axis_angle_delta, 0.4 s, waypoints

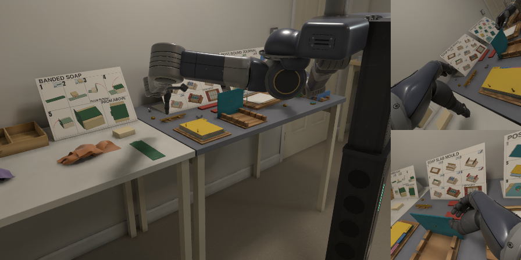R 595 -488 149, 28 77 -57, 96 -26 11, 12, tips 16 33 124, 21 60 125, 4 60 125, -13 61 122, -28 63 109. L 643 58 193, 30 -44 -85, -48 70 -53, 96, tips 15 12 123, 21 -106 124, 4 -106 125, -13 -107 122, -28 -104 102. Base. Camera -256 995 583, 58 -72 -38, -78 -62 -2

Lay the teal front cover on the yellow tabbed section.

right position: 0.7 2.4 -1.9; rotation: -0.44 0.57 0.70 0.6; gripper: 1.2; thumb: 0.0 0.0 0.0; index: 0.0 -0.1 0.0; middle: 0.0 0.0 0.0; little: 0.0 0.0 0.0
left position: 0.0 0.0 0.0; thumb: 0.0 0.0 0.0
base: 0.0 0.0 0.0
